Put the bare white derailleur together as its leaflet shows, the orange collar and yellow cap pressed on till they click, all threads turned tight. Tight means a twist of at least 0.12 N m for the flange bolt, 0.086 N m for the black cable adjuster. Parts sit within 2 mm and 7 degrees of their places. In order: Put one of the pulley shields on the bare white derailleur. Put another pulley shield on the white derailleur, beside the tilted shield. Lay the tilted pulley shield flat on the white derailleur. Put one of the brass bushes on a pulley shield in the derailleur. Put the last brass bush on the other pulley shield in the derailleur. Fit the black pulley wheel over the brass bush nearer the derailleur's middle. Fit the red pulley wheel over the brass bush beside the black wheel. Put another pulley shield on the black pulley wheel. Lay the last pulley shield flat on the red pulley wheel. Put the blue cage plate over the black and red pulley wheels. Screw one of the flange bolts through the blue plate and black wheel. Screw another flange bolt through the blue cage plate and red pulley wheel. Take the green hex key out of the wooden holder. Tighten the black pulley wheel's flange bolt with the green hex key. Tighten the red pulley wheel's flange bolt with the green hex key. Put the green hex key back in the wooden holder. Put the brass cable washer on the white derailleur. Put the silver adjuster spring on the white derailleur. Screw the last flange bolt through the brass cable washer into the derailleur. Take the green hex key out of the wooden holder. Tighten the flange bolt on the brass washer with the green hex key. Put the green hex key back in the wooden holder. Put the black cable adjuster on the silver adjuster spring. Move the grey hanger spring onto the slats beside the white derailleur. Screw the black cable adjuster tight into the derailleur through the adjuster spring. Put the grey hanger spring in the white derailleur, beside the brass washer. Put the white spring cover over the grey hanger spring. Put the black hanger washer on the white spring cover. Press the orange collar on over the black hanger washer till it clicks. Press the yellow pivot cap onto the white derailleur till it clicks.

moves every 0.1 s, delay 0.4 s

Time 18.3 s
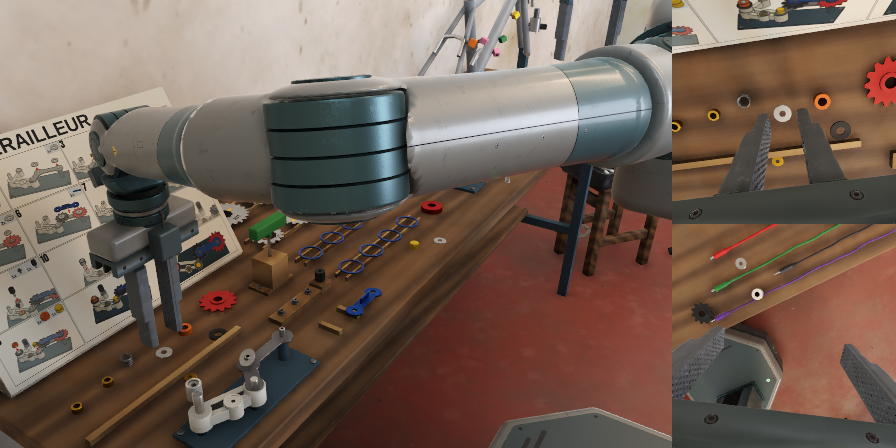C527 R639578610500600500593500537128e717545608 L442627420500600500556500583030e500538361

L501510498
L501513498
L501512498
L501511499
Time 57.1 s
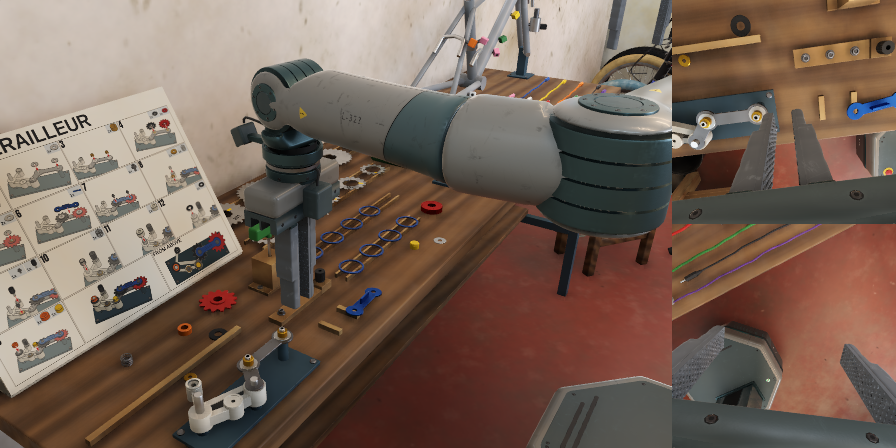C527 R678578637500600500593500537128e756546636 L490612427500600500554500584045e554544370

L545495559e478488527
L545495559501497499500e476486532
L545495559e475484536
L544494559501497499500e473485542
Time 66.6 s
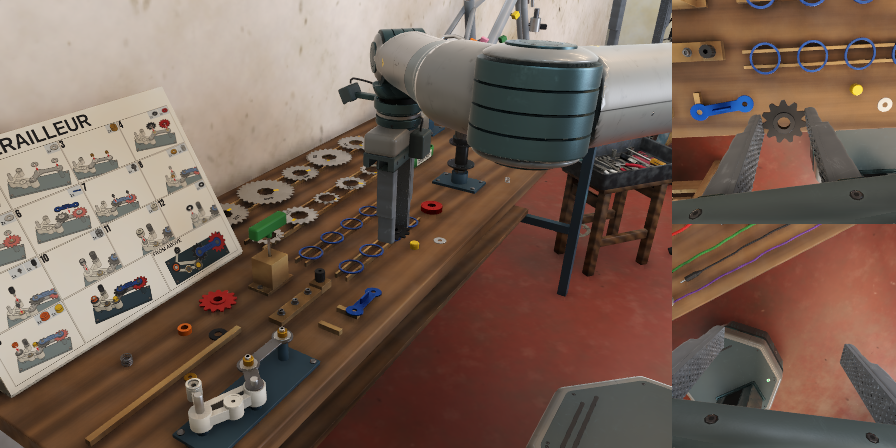C527 R679578637500600500593500537128e756546636 L520612464500600500548499588046e542536384

L456499443500502501500
L457499443499502501500
L457499443499502501500
L456499443499503501500
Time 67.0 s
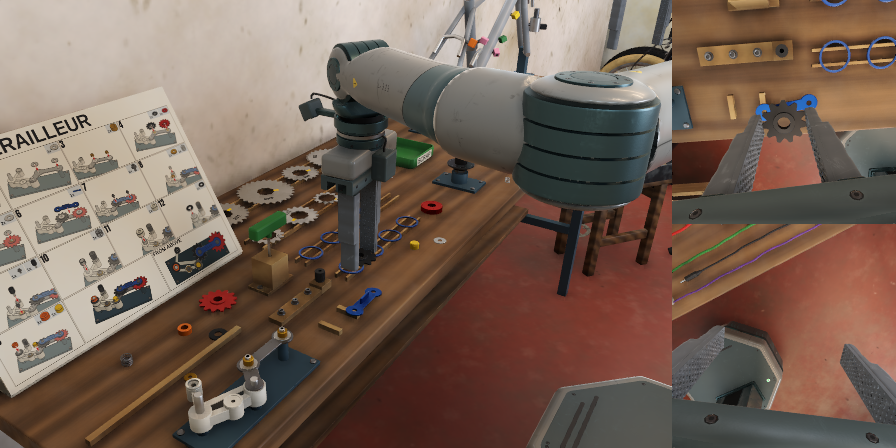C527 R679578637500600500593500537128e756546636 L506613445501600500550500587046e550541374

L456499443
L457500445499502501500
L461502449499502501500
Re499501501 L466504456499502501500e493495507
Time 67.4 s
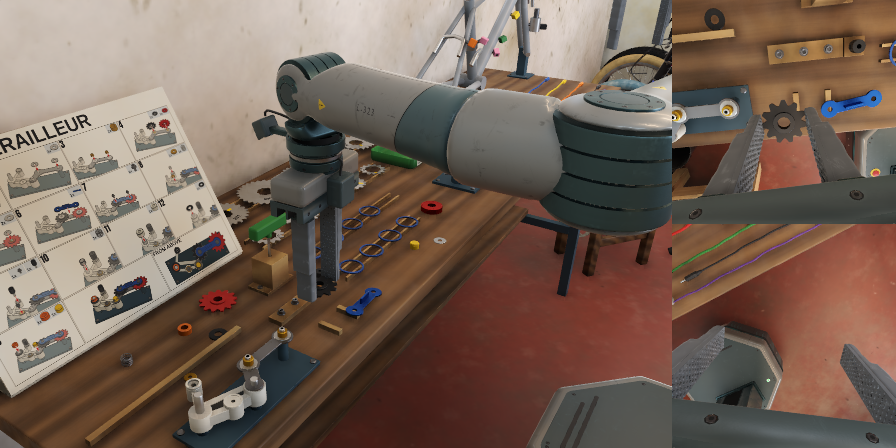C527 R678578637500600500593500537128e756546636 L491613424501600501553499585046e555544369

L475508468
L484511481
L492511491
L497508497
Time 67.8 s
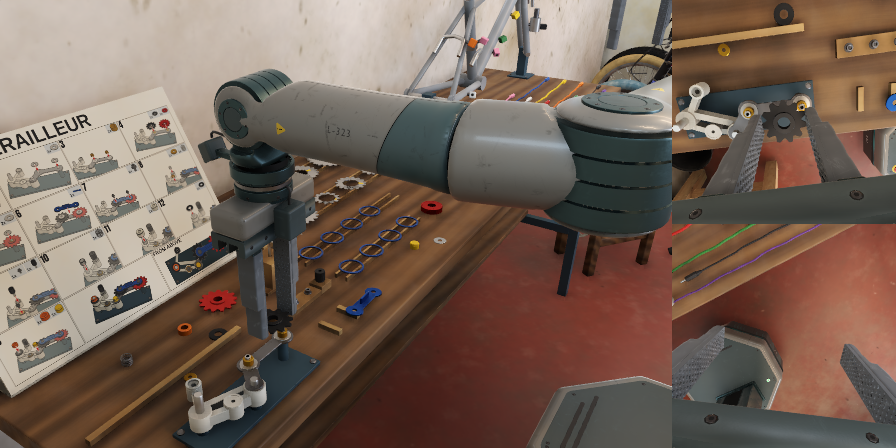C527 R678578637500600500593500537128e756546636 L479613408501600501555499584046e555544369

L499504499
hold
hold
hold
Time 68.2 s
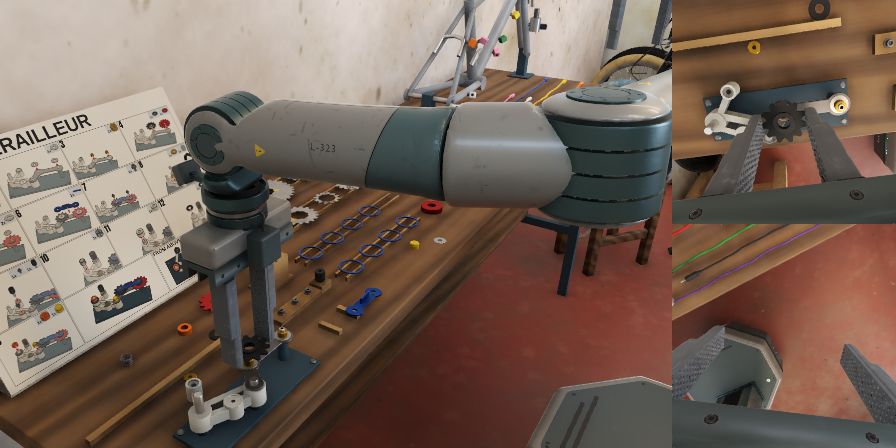C527 R678578637500600500593500537128e756546636 L474617401501600500555500583046e553543371

hold
hold
L501498501
L502498502
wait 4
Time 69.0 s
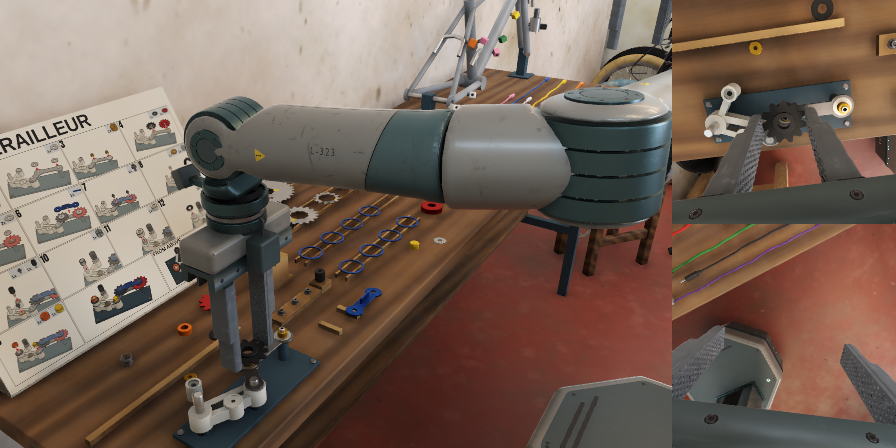C527 R678578637500600500593500537128e756546636 L473618401500600500555500583046e553543371

L500500499
L499502500
L499503500
L500504500
L501505500
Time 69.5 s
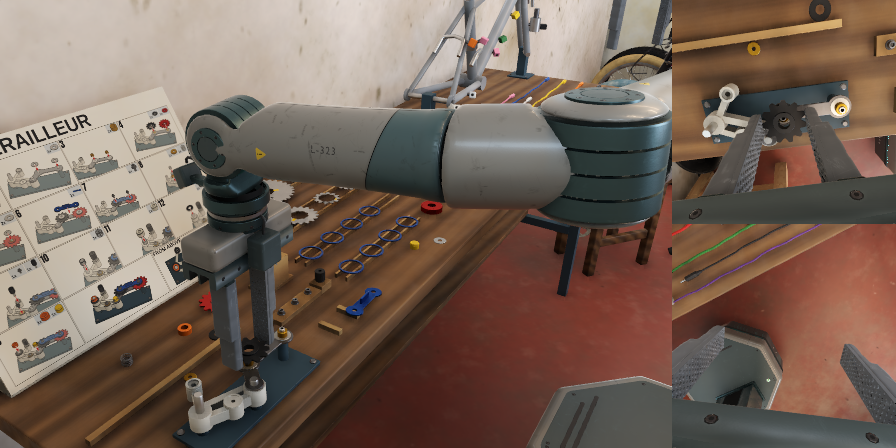C527 R678578637500600500593500537128e756546636 L474618402500600500555500583046e553543371

L501506500
L501506500
L501506500
L501504500
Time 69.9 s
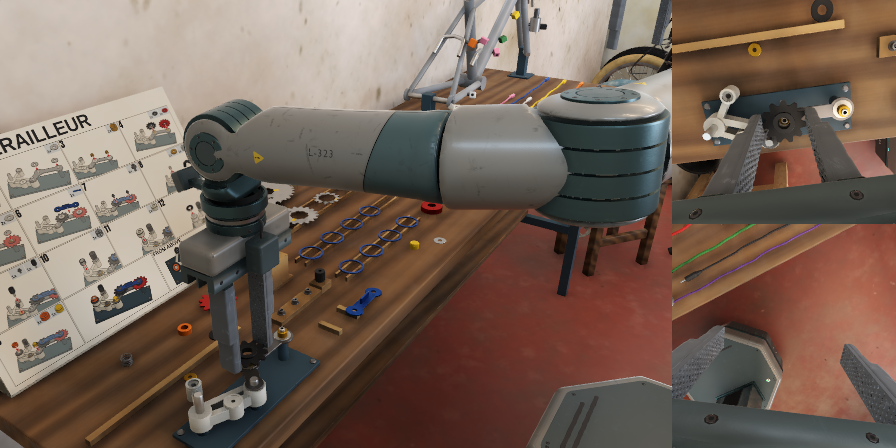C527 R678578637500600500593500537128e756546636 L473619402500600500555500583046e552544372

hold
hold
hold
L501499500500500500510
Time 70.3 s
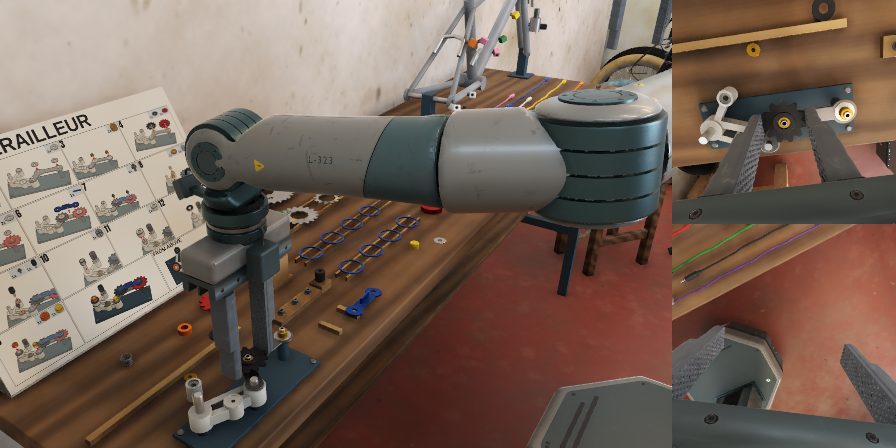C527 R678578637500600500593500537128e756546636 L473621402500600500555500583046e552544372

L501499500500500500506
hold
hold
hold
hold
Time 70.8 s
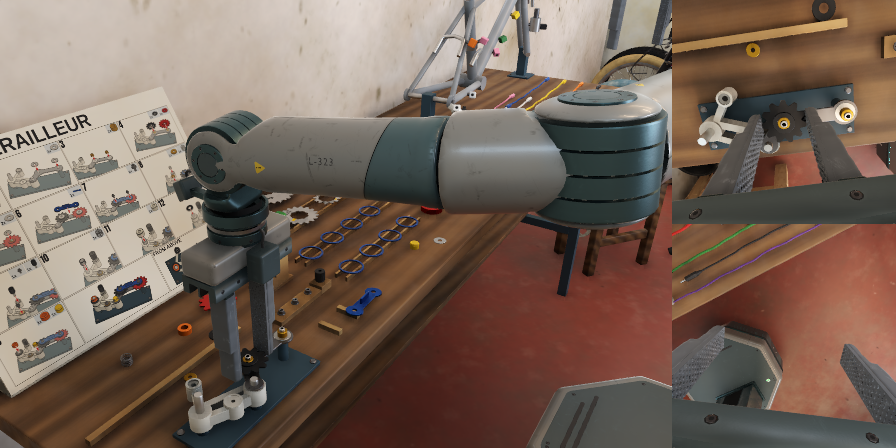C527 R678578637500600500593500537128e756546636 L473622402500600500555500583056e552544372

L501496500
L501489500
L500482502
L498475507
L494473519
L489473533
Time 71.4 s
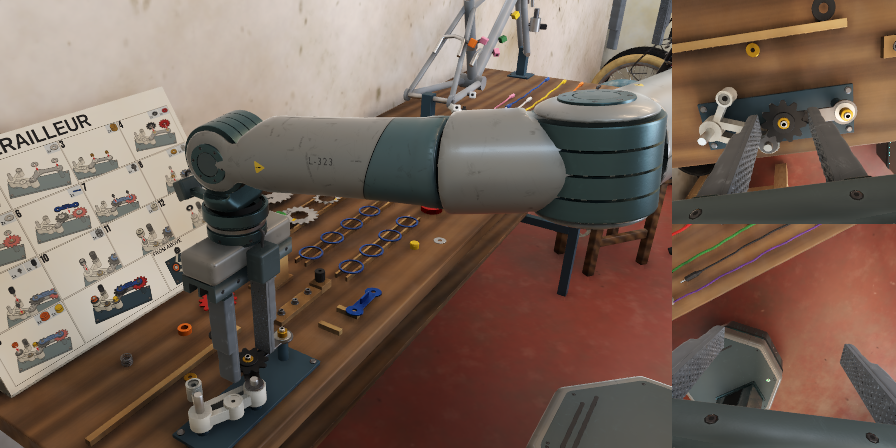C527 R678578637500600500593500537128e756546636 L473621402500600500555500583052e552544372

L484475548500501500510e475483531
L481478557e472480538
L479480563e469480545
L479481565e469482549
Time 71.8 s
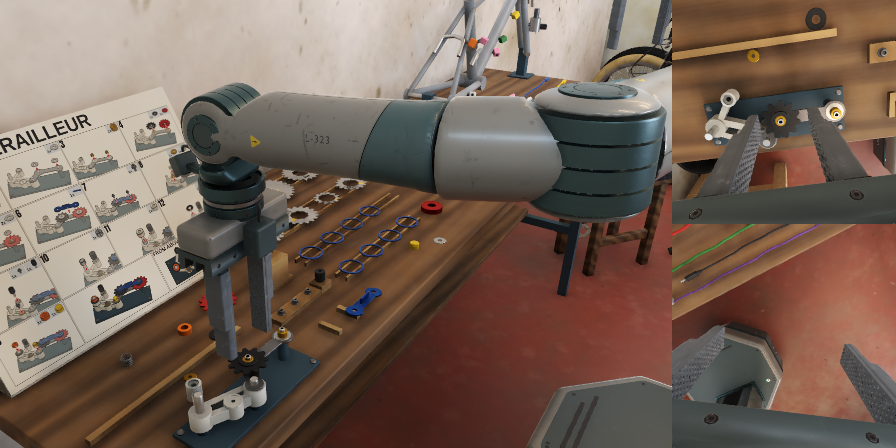C527 R679578637500600500593500537128e756546636 L472614405500600500555500583052e551543373

L479485565e470485552
L479490565e471488555
L481506557e475496551
L486528544e481507540
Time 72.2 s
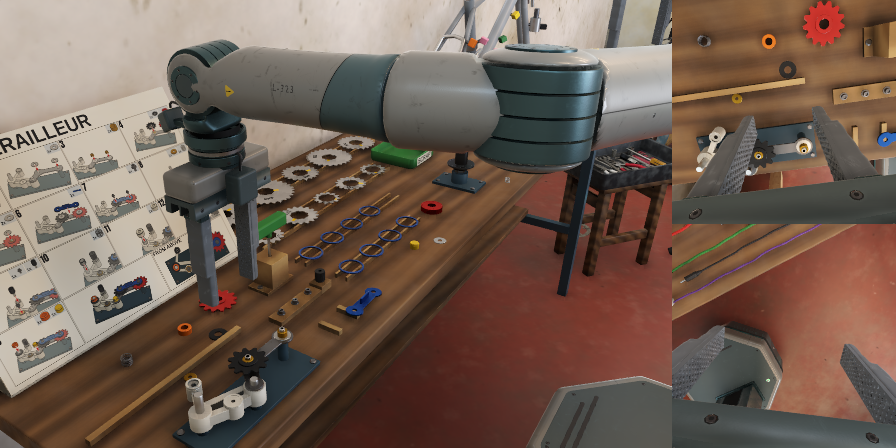C527 R678578637500600500593500537128e756546636 L465607423500600500556500583062e542537384

L491545527e488516526
L496550512e492519515
L499544504
L500533500
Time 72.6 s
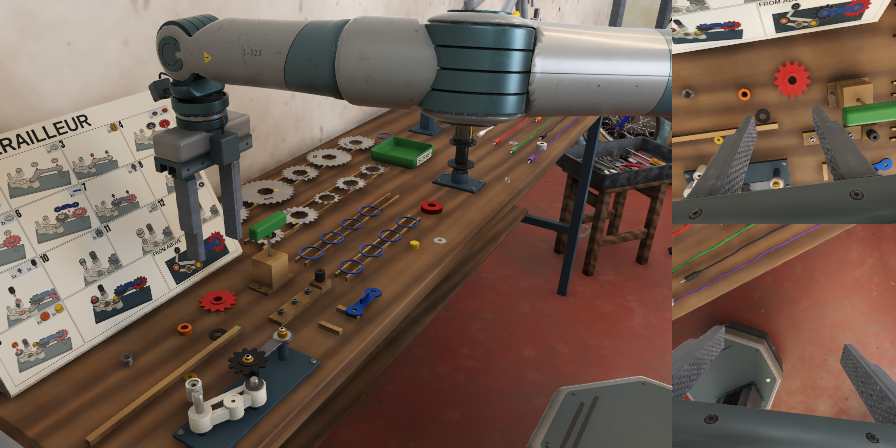C527 R678578637500600500593500537128e756546636 L457607445501600499556500583062e531533404

L501521500
L501511499
hold
hold
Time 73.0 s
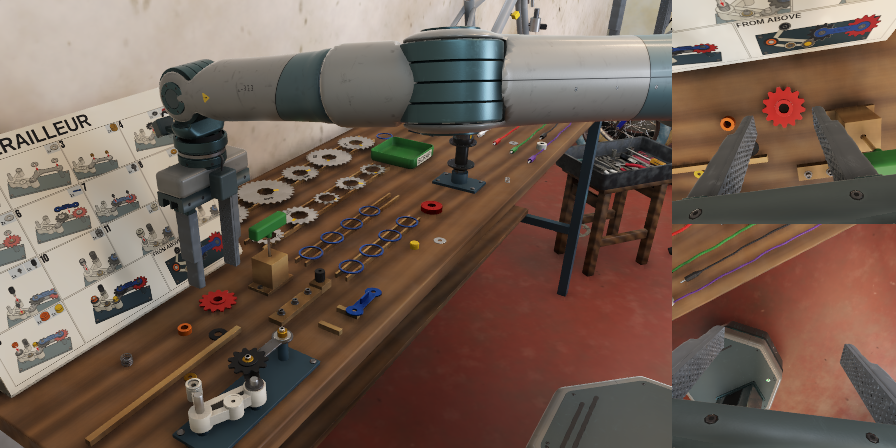C527 R678578637500600500593500537128e756546636 L456622449501600500556500583062e529539408

hold
hold
hold
L500506500
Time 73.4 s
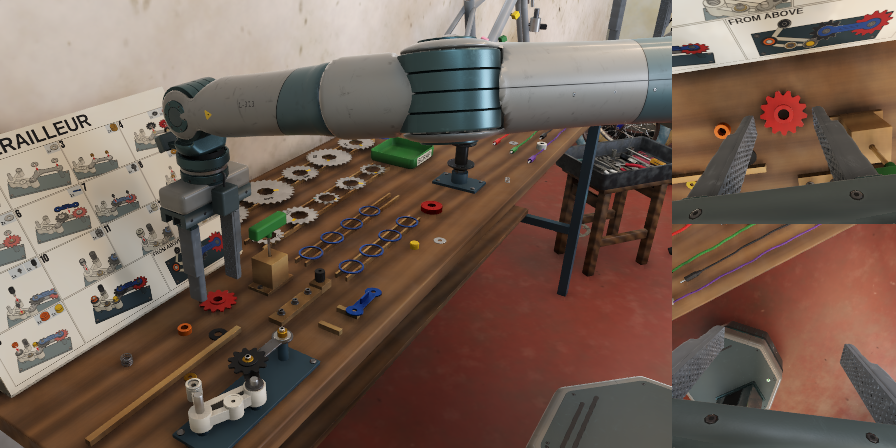C527 R679578637500600500593500537128e756546636 L456625449500600500556500583062e528540408

L500512500
L500516500
L501514500
L501510499
L501507499
hold
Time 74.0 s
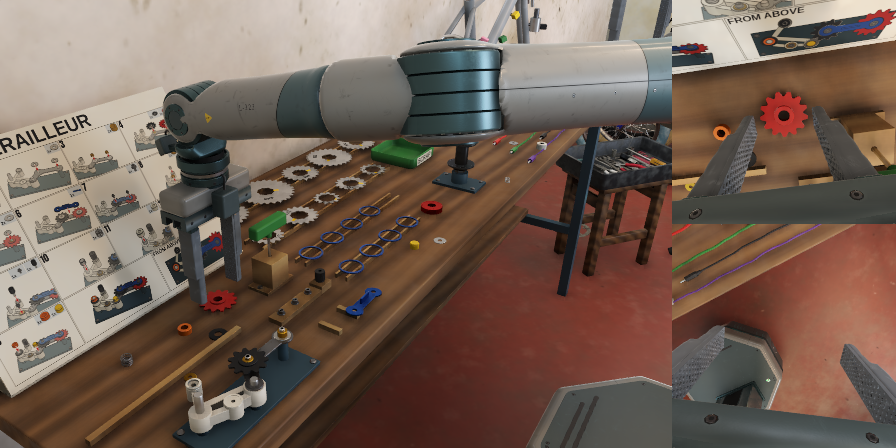C527 R679578637500600500593500537128e756546636 L456627449500600500556500583062e528541408

hold
hold
L501499500500500501487
hold
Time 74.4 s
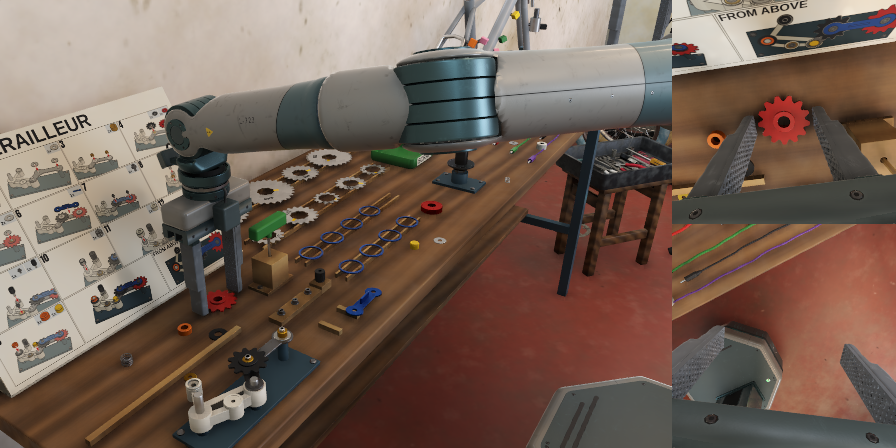C527 R678578637500600500593500537128e756546636 L456631449500600500556500583062e528543409

hold
hold
hold
hold
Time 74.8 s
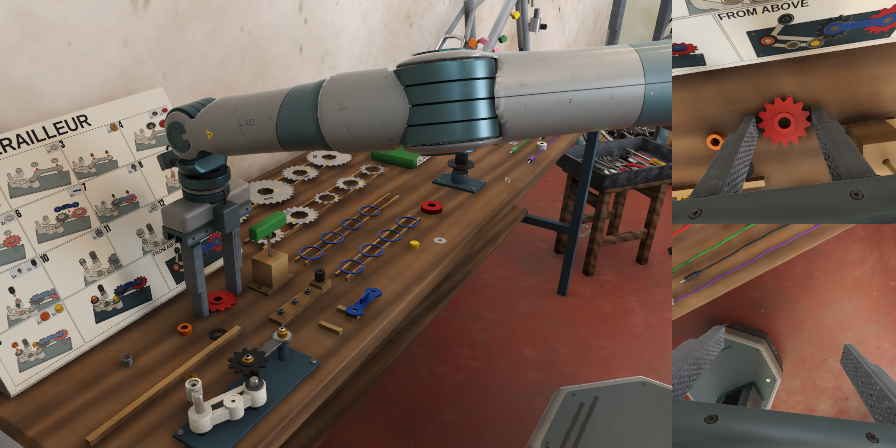C527 R678578637500600500593500537128e756546636 L456632449500600500556500583054e528543408

L501492500
L501485500
L501474500
L501467499
L504456496e503480495
L508448490
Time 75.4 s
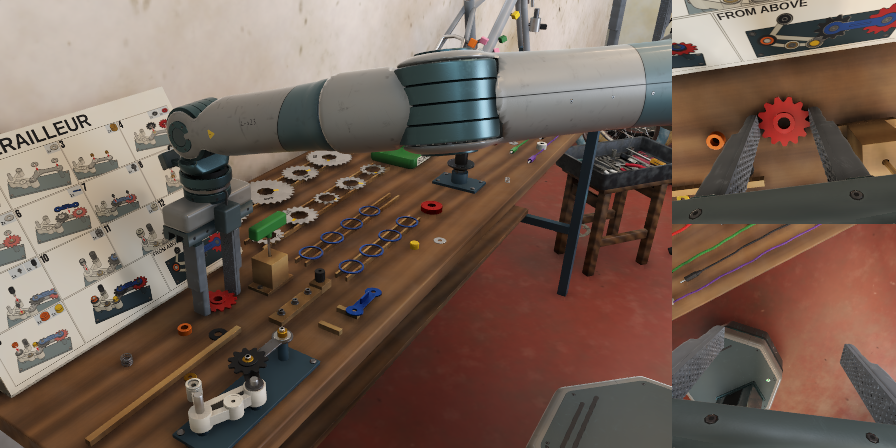C527 R678578637500600500593500537128e756546636 L456631449499600500556501583054e528543408

L519452476
L530463462500500499500
L539482450
L543495445
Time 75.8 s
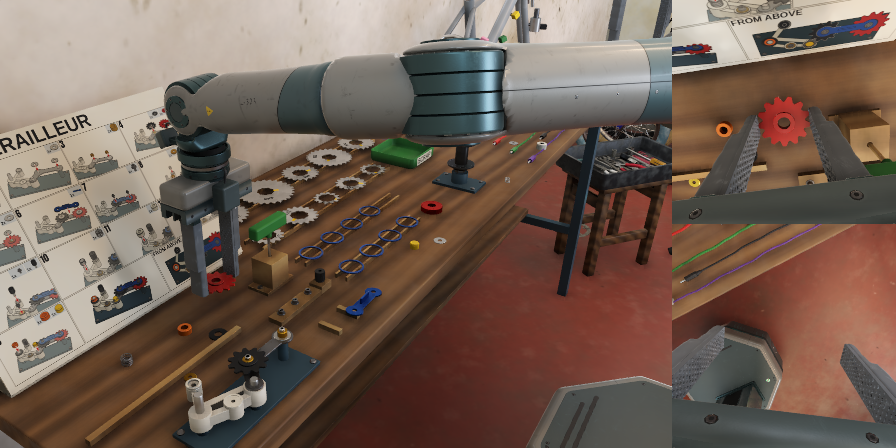C527 R678578637500600500593500537128e756547636 L456620448499600500556501583054e530537405

L544505443
L543510445
L538516453
L530519463
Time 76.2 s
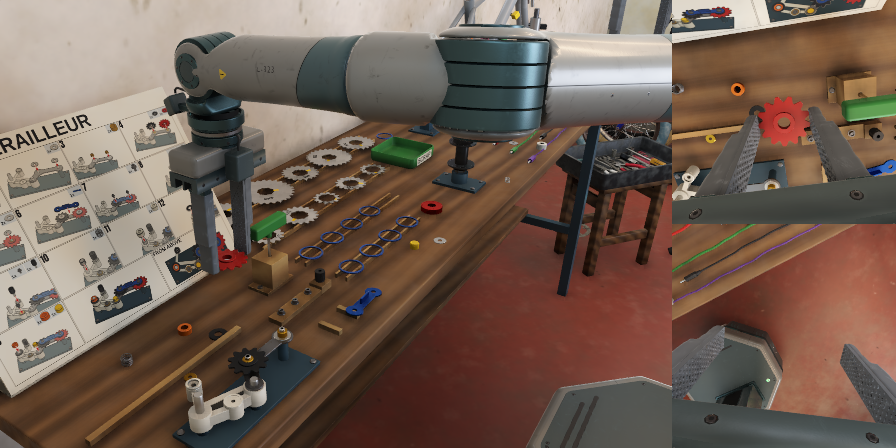C527 R679578637500600500593500537128e756547636 L464609439499600500556501583054e536535393

L519519477
L510516488
L504510496
hold
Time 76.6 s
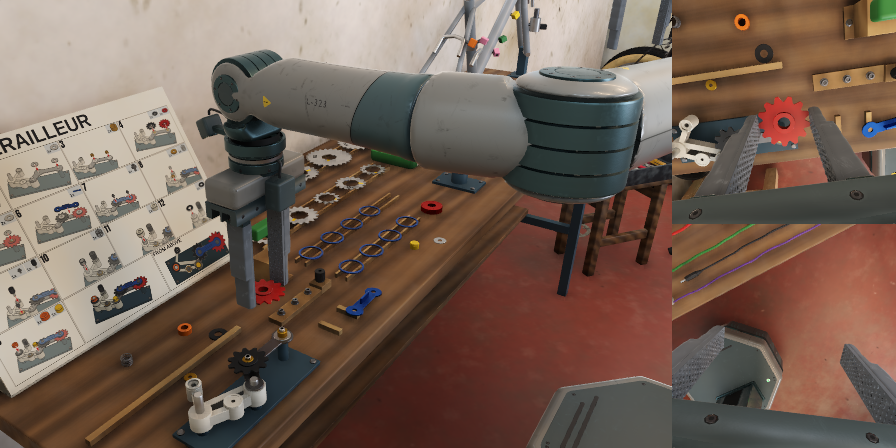C527 R679578637500600500593500537128e756546636 L478612421499600500556500583054e550541375

hold
hold
L501500499
L501501499
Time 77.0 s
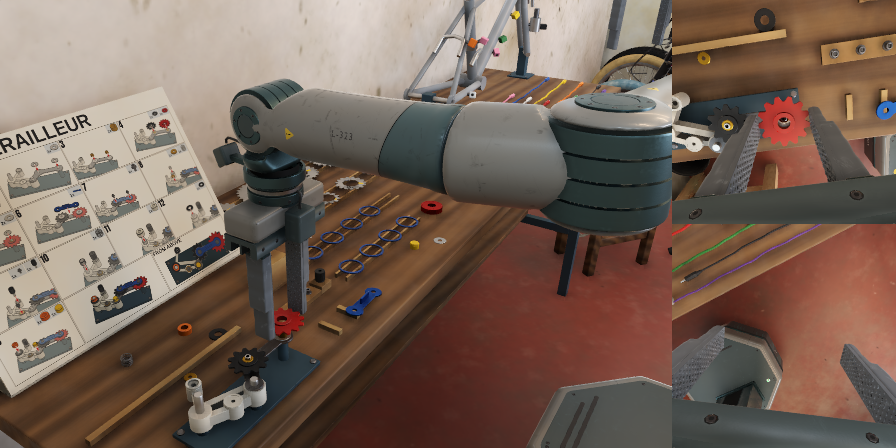C527 R678578637500600500593500537128e756546636 L483618415500600500556500583054e554544370

L501503500
L501504500
L501505500
L501505500
L500506500
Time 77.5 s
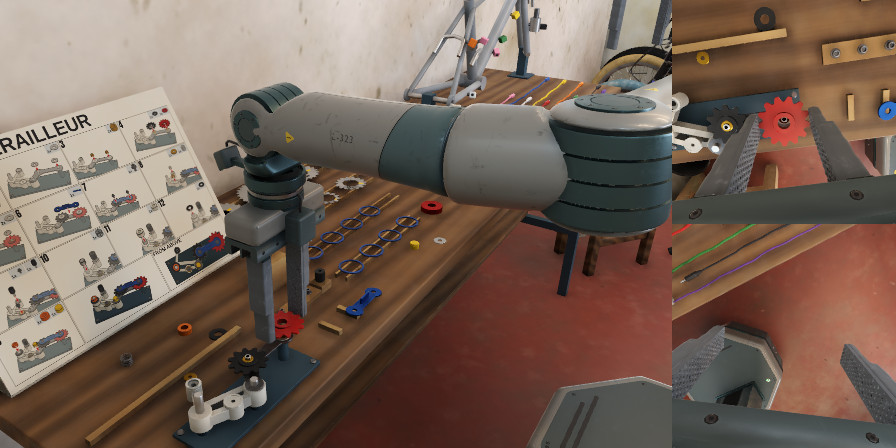C527 R678578637500600500593500537128e756546636 L483618415500600500556500583054e554545370

L500506500
hold
hold
L501500499
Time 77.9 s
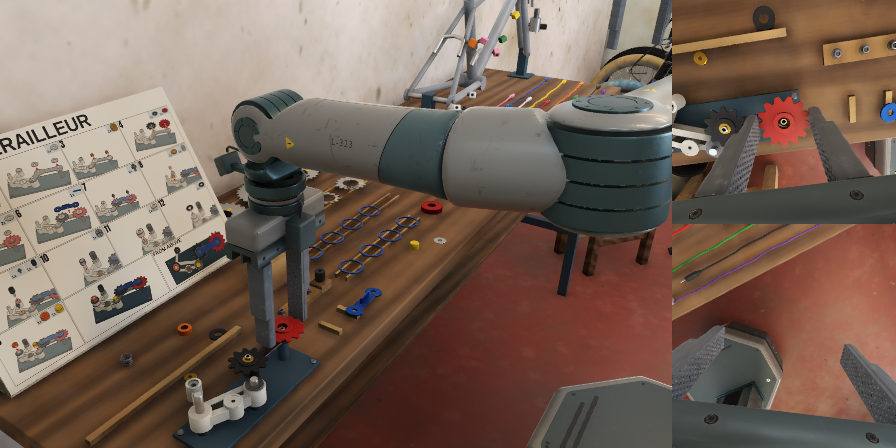C527 R678578637500600500593500537128e756546636 L483620415500600500556500583054e554545370

hold
hold
hold
hold
L501500499
